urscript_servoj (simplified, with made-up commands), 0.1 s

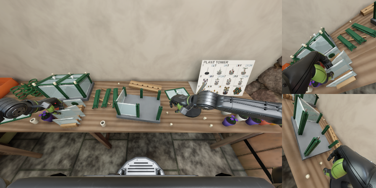R joints 86 68 -107 125 49 -44 45, 420 -207 144, 1 0 -100, 87 49 1, 15, tips 15 25 124, 15 67 126, 6 44 74, -10 40 66, -21 39 59. L joints 72 97 -92 109 67 -37 31, 400 495 149, -1 0 -100, -99 -12 1, 13, tips 15 -33 124, 24 -60 126, 7 -61 126, -10 -40 66, -21 -39 60. Torso joints 444. Base. Head 0 49. Camera 100 1 650, 66 0 -75, 0 -100 0
right: servoj([1.4970, 1.1787, -1.8759, 2.1880, 0.8559, -0.7624, 0.7935])
right: rq_move(215)
right: set_thumb([0.015, 0.025, 0.124])
right: set_index([0.015, 0.067, 0.126])
right: set_middle([0.006, 0.044, 0.074])
right: set_ring([-0.010, 0.040, 0.066])
right: set_little([-0.021, 0.039, 0.059])
left: servoj([1.2573, 1.6924, -1.6121, 1.8947, 1.1616, -0.6383, 0.5393])
left: rq_move(222)
left: set_thumb([0.015, -0.033, 0.124])
left: set_index([0.024, -0.060, 0.126])
left: set_middle([0.007, -0.061, 0.126])
left: set_ring([-0.010, -0.040, 0.066])
left: set_little([-0.021, -0.039, 0.060])
set_torso([0.444])
set_base([0.000, 0.000, 0.0000])
set_head([-0.0006, 0.8511])

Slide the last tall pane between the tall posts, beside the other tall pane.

right: rq_move(216)
right: set_thumb([0.015, 0.026, 0.125])
right: set_index([0.015, 0.068, 0.126])
right: set_middle([0.006, 0.043, 0.074])
right: set_little([-0.021, 0.039, 0.060])
left: servoj([1.2566, 1.6923, -1.6129, 1.8956, 1.1586, -0.6371, 0.5420])
left: rq_move(243)
left: set_thumb([0.015, -0.036, 0.125])
left: set_index([0.024, -0.054, 0.126])
left: set_middle([0.007, -0.055, 0.126])
set_base([0.000, 0.000, -0.0001])
